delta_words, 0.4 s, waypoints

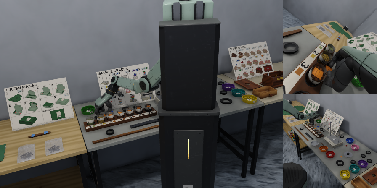R -323 920 1637, -2 100 -3, -93 -3 -36, 5, tips 22 37 129, 24 70 131, 8 52 84, -14 49 74. Base. Camera 957, -3 42 91, 100 6 0

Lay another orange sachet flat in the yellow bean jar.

R left 1 up 32 away 3 tipaway 0 close 2t500501499i500498499m500500502r500499502 B500500500
